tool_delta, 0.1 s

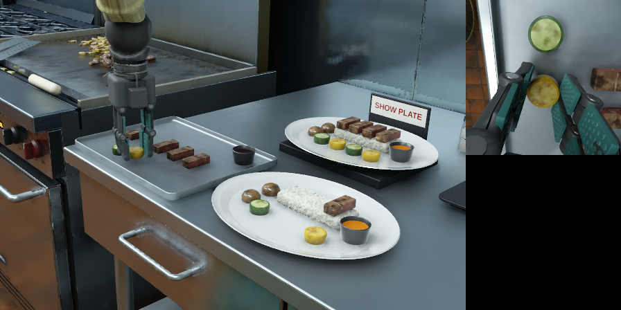R -189 422 1108, 0 100 0, 90 0 44, 33. Camera 458, 1 37 93, 100 -2 0

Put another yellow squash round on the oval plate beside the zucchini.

R481507475500500500498
